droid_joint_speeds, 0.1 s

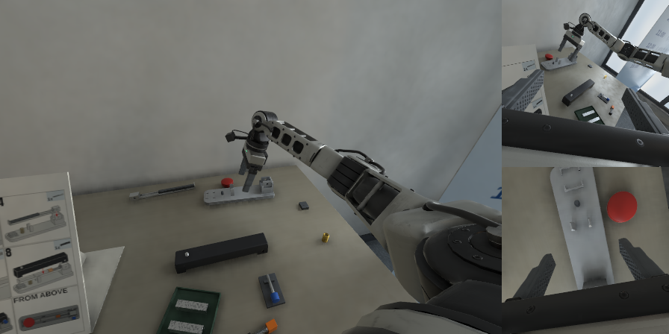R joints 60 47 -41 62 -105 92 -57, 556 -378 820, 15 27 -95, 88 -48 0, 90. L joints 36 39 -8 111 -67 75 -28, 425 120 1042, 11 -98 -19, -98 -14 17, 110. Torso joints 311. Base. Camera 110 -56 1207, 67 -53 -52, -62 -78 0

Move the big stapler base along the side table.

[-0.19, -0.09, 0.13, -0.08, -0.13, -0.11, -0.10, 0.18, -0.01, 0.00, 0.00, 0.00, 0.00, 0.00, -0.01, 0.00, 0.004, 0.000, 0.000, 0.00]
